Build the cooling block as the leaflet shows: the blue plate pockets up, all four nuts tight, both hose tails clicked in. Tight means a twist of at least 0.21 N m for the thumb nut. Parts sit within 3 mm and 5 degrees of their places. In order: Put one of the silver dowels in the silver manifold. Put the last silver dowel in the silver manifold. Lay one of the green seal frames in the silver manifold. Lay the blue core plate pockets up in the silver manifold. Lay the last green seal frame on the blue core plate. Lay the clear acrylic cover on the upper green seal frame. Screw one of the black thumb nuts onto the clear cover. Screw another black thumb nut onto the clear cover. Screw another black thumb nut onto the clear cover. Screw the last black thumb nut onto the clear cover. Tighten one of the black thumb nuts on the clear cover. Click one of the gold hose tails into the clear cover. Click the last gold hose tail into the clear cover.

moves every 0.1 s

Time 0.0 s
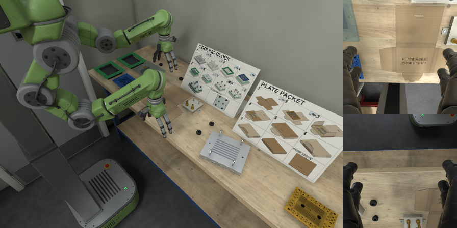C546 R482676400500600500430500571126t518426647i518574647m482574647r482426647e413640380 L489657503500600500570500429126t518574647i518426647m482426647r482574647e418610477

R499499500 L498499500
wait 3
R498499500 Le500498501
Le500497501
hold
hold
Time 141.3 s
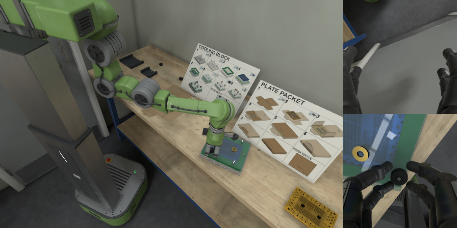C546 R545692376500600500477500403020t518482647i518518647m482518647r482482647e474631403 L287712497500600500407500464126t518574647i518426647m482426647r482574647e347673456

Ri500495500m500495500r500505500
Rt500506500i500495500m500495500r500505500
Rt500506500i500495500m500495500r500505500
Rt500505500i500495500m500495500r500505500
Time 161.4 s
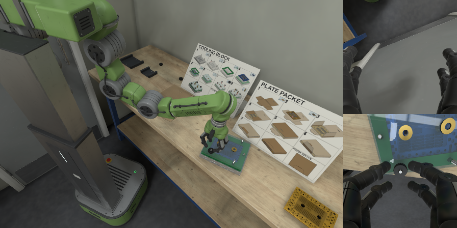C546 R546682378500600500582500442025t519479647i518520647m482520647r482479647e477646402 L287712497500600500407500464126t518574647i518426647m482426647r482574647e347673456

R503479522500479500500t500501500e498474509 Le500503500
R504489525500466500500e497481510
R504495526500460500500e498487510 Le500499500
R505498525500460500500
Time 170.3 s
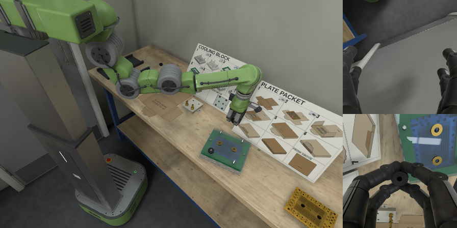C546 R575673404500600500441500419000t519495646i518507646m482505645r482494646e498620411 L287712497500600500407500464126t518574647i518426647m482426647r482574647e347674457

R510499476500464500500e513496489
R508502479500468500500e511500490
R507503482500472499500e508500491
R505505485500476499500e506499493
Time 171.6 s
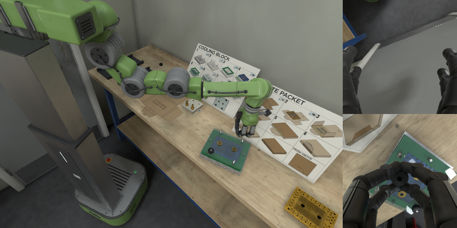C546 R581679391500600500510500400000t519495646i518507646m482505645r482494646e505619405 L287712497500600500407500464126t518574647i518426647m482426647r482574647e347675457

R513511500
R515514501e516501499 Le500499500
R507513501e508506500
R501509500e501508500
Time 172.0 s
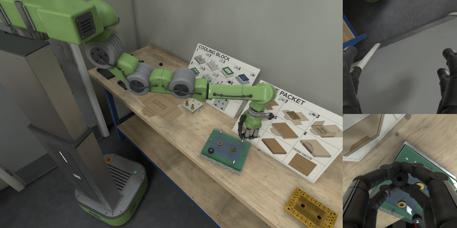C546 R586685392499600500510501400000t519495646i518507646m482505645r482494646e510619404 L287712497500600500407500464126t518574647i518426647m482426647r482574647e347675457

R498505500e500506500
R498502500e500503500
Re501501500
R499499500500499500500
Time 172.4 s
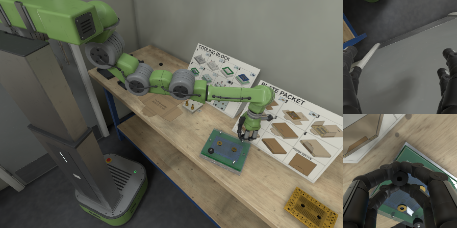C546 R586687392500600500509500400000t519495646i518507646m482505645r482494646e510621404 L287712497500600500407500464126t518574647i518426647m482426647r482574647e347675457

hold
hold
R498500499
R498501499
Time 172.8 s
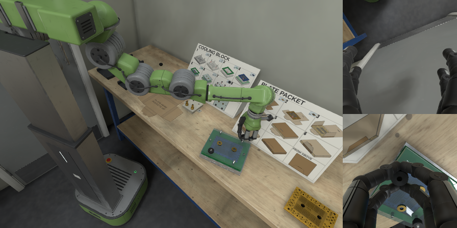C546 R586687392500600500510500401000t519495646i518507646m482505645r482494646e510621404 L287712497500600500407500464126t518574647i518426647m482426647r482574647e347675457

R499502500
R499502500
R499503500
R499503500
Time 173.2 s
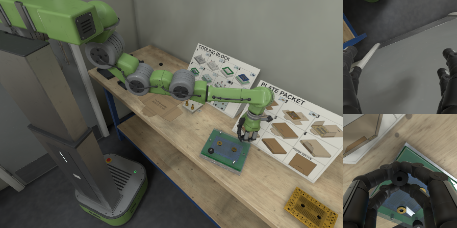C546 R586689391500600500510500401000t519495646i518507646m482505645r482494646e510621404 L287712497500600500407500464126t518574647i518426647m482426647r482574647e347675457

R499502500
R499502500
R499503500
R498503500
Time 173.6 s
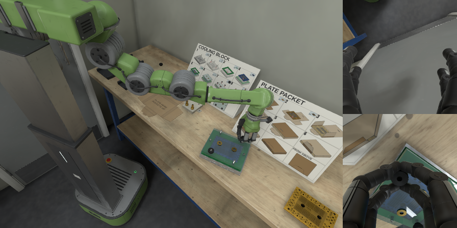C546 R586690392500600500510500401000t519495646i518507646m482505645r482494646e510622404 L287712497500600500407500464126t518574647i518426647m482426647r482574647e347675457

R498503500
R499503499
hold
R499500500
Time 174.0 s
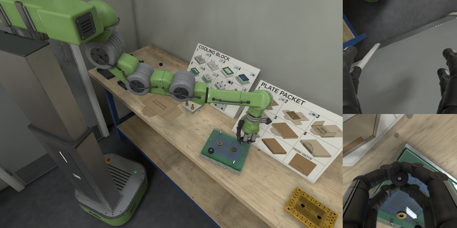C546 R586692391500600500510501401000t519495646i518507646m482504645r482496645e510623404 L287712497500600500407500464126t518574647i518426647m482426647r482574647e347675457

hold
Rt499507497i500489495m500491496r500509496
Rt499506498i500490496m500493497r500507497
R499500500500512500500t499509496i500486494m500489495r500511495
R499500500500533500500t499512494i500482491m500484492r500515492
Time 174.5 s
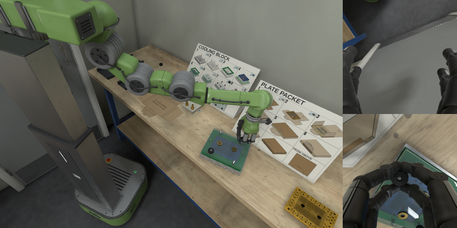C546 R586692391500600500503500400000t519495646i518507646m482504645r482496645e510623404 L287712497500600500407500464126t518574647i518426647m482426647r482574647e347675457

R499501500500546500500t499514493i500479489m500481490r500518490
R499501500500550500500t499515491i500477487m500480488r500520488
R499501500500551500500t499515492m500480488
R499501500500551500500
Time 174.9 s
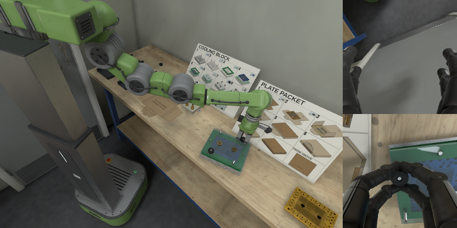C546 R586692392501600500435501424000t519496645i518506646m482503645r482497644e509626404 L287712497500600500407500464126t518574647i518426647m482426647r482574647e347675457

R499501500500551500500
R499501500500551500500
R499501500501551500500r500519489
R499501500501551500500
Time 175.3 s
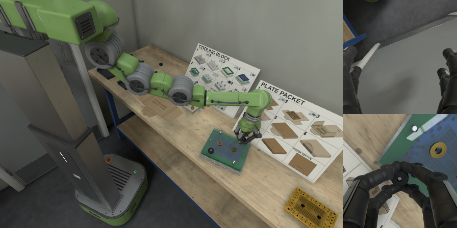C546 R586692392501600500400501491000t519496645i518506645m482503645r482497644e509629404 L287712497500600500407500464126t518574647i518426647m482426647r482574647e347675457

R499502499500551501500
R499502499500551501500
R499502499500551500500
R499502499500551500500
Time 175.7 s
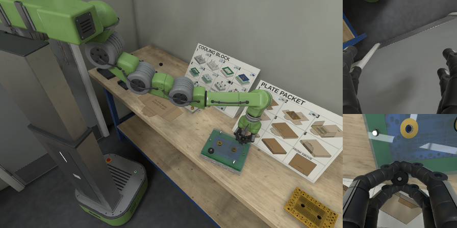C546 R586692392500600500423501564000t519496645i518506645m482503645r482497644e510630405 L287712497500600500407500464126t518574647i518426647m482426647r482574647e347675457

R499503499500551500500
R499503499500551500500
R499503500501551500500
R499504500501551500500
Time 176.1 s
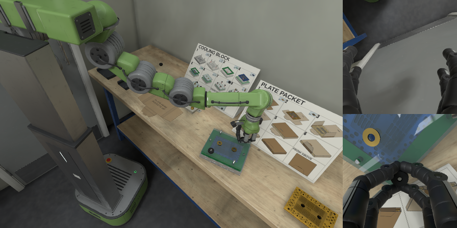C546 R586692392500600500490500600000t519496645i518506645m482503645r482497644e510631404 L287712497500600500407500464126t518574647i518426647m482426647r482574647e347675457

R498504499500551500500
R498505499500551500500
R498505500500551500500
R498505500500551500500
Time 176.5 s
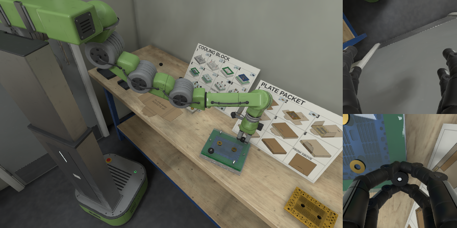C546 R586692392501600499563500578000t519496645i518506645m482503645r482498644e510632404 L287712497500600500407500464126t518574647i518426647m482426647r482574647e347675457

R498506500500551501500
R498506500500551501500
R498506500500551500500
R498506500500551500500
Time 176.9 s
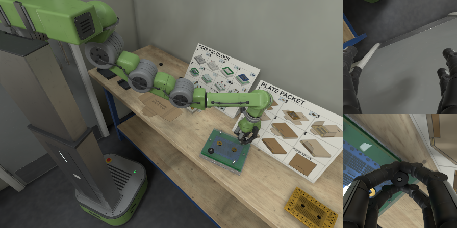C546 R586692391500600499599500511000t519496645i518506645m482503645r482498644e510633404 L286712497500600500407500464126t518574647i518426647m482426647r482574647e347675457

R498507500501551500500
R499507500501551500500
R499507500500540501500
R499507500500519501500
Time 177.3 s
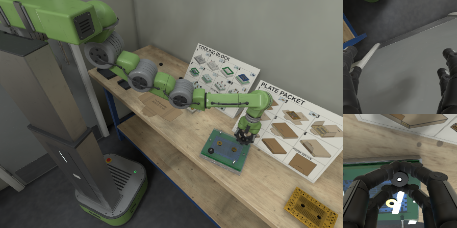C546 R586693391500600500582500443000t519496645i518506645m482503644r482497644e510633404 L286712497500600500407500464126t518574647i518426647m482426647r482574647e347675457

hold
hold
R500500500i500478488
R499499500500496501500t499508495i500485493m500489494r500512494
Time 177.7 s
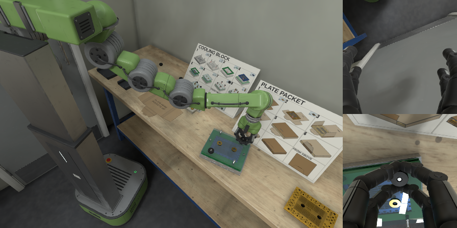C546 R586692391500600500580500440000t519496645i518506645m482503644r482497644e510633404 L286712497500600500407500464126t518574647i518426647m482426647r482574647e347675457

R499500500500475501500t499496499i500500498m500503499r500497499
R498500501500453500500t499488501i500511501m500514502r500487502
R498500501500442500500t499487501i500513501m500517503r500485502
R498500501500441500500t499487502i500513502m500517503r500484503
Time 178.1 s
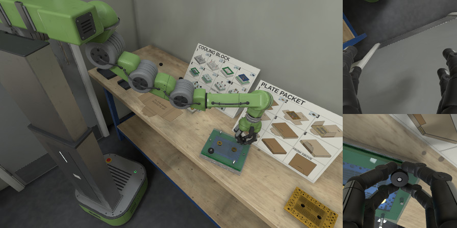C546 R586693391499600500600501495011t519486646i518513646m482511645r482488645e510633404 L287712497500600500407500464126t518574647i518426647m482426647r482574647e347675457

R499499500500442500500t500494501r500491502
R499499500500442500500t500499500i500502500m500503500r500498500
R499499500500442500500i500499500
R499499500500442500500t500502500m500498500
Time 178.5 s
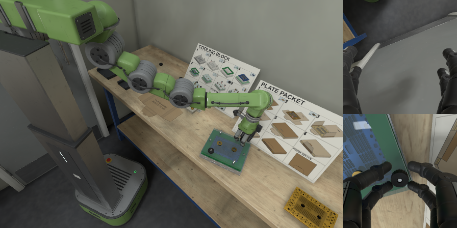C546 R586693392500600500567501574023t518481646i518520646m482520646r482481647e510632405 L287712497500600500407500464126t518574647i518426647m482426647r482574647e347675457

R499499500500442500500t500501500r500501500
R498499500500442500500
R498499500500441500500
R498499499500442500500
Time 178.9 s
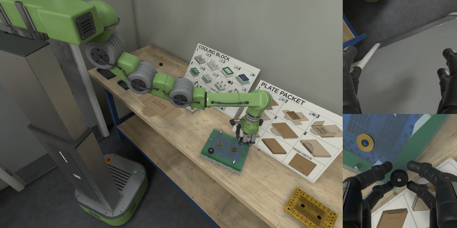C546 R586693392500600500484500599021t518482646i518519646m482519646r482482646e510631405 L287712497500600500407500464126t518574647i518426647m482426647r482574647e347675457

R499499499500442500500i500499500
R499499500500442500500
R499499500500442500500
R499500500500442500500
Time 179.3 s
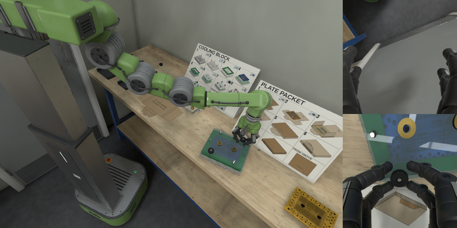C546 R586693392500600500414500550020t518482646i518518646m482518646r482482646e510630405 L287712497500600500407500464126t518574647i518426647m482426647r482574647e347675457

R499499500500442500500
R498499500501442500500
R499499500501442500500
R499500499500442499500
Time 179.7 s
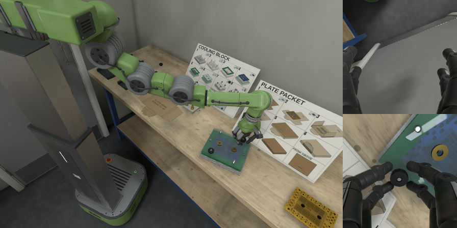C546 R586693392500600500406500465020t518482646i518518646m482518646r482482646e510627404 L287712497500600500407500464126t518574647i518426647m482426647r482574647e347675457

R499500500500442499500
R499500500500442500500
R499500500500442500500
R499500500500442500500
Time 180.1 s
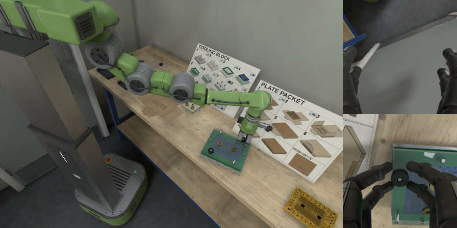C546 R586693392500600500468500405020t518482646i518518646m482518646r482482646e510625404 L287712497500600500407500464126t518574647i518426647m482426647r482574647e347675457

R499500500500442500500
R497500499500446500500r500505499
R497501498500466500500r500508498
hold
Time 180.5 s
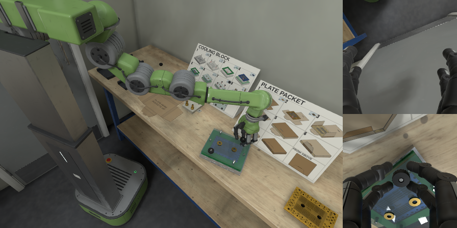C546 R586693392500600500540500408020t518482646i518518646m482518646r482481646e510622404 L287712497500600500407500464126t518574647i518426647m482426647r482574647e347675457

R499500499500498500500
Rr500500501
Rr500499501
R499499500t500502500i500498500m500498500r500501500
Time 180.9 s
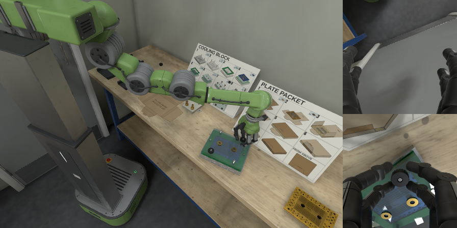C546 R586693392500600500541500409019t518482646i518517646m482518646r482483646e510622404 L287712497500600500407500464126t518574647i518426647m482426647r482574647e347675457

R499497500t500504500i500496500m500496500r500504500
R499495500t500505500
Rt500504500i500496500m500496500r500504500
R499498500500504500500t500504500i500496500m500496500r500504500
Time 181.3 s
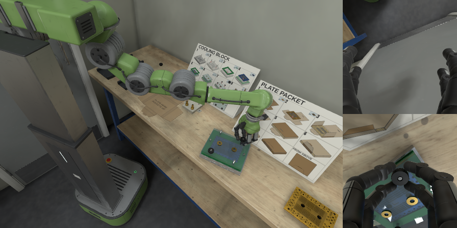C546 R586692392500600500541500409010t518487646i518513646m482514646r482487646e510621404 L287712497500600500407500464126t518574647i518426647m482426647r482574647e347675457

R499499500500523500500t500504500i500496500m500496500r500504500
R499499500500543500500t500504500i500496500m500496500r500504500
R499499499500552500500t500504500i500496500m500496500r500504500
R498499499500554500500t500505500i500501500m500495500r500505500
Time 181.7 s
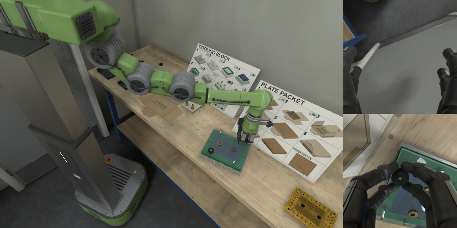C546 R586692392499600500478500403002t518491647i518509646m482510647r482491646e510624404 L287712497500600500407500464126t518574647i518426647m482426647r482574647e347675457

R498498499500554499500t500499500m500499500
R498499500500554499500t500504498i500495498m500495498r500505498
R498499500500554500500t500510495i500484493m500486493r500513493
R499499500500553500500t500517492i500477489m500478488r500521488
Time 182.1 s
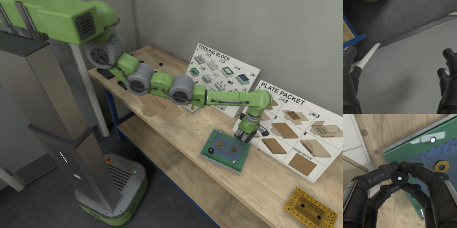C546 R586692392500600500413500450000t519493646i518506645m482507645r482495646e509627404 L287712497500600500407500464126t518574647i518426647m482426647r482574647e347675457

R499499500500554500500t500517491i500478488m500477487r500522487
R499498500500554500500m500481490
R499497500500554500500t499513493i500481490
R499497500500554500500m500482490
